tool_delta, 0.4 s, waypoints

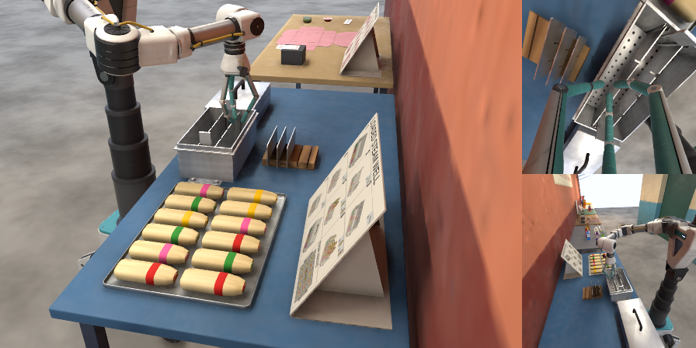R -79 554 1335, 0 100 1, -98 -1 19, 20, tips 0 -17 200, 14 9 200, -14 8 199. Base. Camera 689, -1 49 87, 100 1 0

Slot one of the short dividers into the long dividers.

R478342527501501503499t500500500i500500500m500500500 B500500500
